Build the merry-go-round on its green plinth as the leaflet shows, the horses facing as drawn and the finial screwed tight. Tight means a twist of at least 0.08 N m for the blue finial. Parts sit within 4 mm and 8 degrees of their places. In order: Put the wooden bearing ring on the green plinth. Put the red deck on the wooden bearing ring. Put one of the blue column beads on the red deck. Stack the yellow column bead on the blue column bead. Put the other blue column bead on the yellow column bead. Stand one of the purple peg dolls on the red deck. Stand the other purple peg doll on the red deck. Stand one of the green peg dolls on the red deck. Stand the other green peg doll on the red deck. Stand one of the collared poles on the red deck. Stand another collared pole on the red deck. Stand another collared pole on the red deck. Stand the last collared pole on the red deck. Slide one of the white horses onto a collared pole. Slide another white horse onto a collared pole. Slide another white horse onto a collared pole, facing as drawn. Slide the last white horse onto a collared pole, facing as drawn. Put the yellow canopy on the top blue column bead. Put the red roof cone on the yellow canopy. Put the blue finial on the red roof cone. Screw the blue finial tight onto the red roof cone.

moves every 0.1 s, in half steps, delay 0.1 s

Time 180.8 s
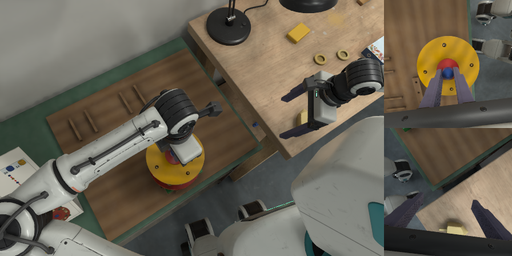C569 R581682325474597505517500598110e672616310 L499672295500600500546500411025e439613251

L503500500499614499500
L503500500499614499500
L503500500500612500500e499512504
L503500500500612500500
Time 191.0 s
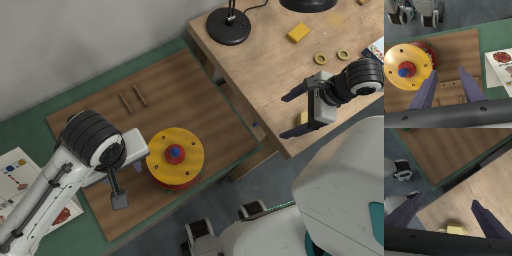C569 R581682325474597505517500598110e672616310 L471657278500600500414500450049e429621223

hold
hold
hold
hold
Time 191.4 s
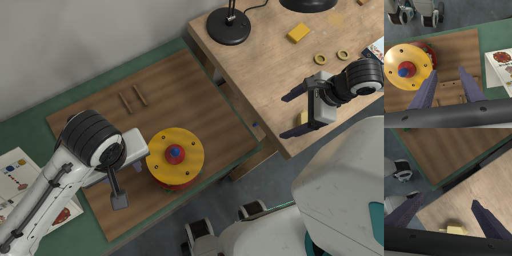C569 R581682325474597505517500598110e672616310 L471657278500600500413500450049e429621223

done
